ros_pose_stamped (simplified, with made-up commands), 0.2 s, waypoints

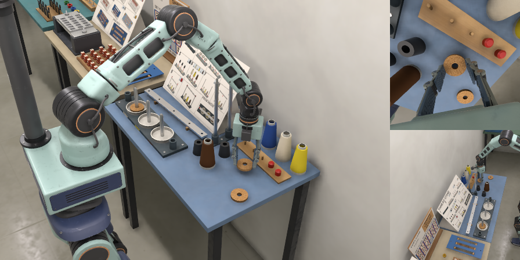R 569 -28 48, 0 0 -100, 75 -67 0, 54. Base. Camera -187 -1024 1151, 38 69 -62, 87 -49 0
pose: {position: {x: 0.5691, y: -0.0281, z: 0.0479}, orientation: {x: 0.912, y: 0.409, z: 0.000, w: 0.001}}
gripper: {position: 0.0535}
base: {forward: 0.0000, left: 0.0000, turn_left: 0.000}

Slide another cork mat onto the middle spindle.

pose: {position: {x: 0.5587, y: -0.0060, z: 0.0909}, orientation: {x: 0.913, y: 0.409, z: -0.001, w: 0.001}}
gripper: {position: 0.0469}
base: {forward: 0.0000, left: -0.0001, turn_left: 0.000}
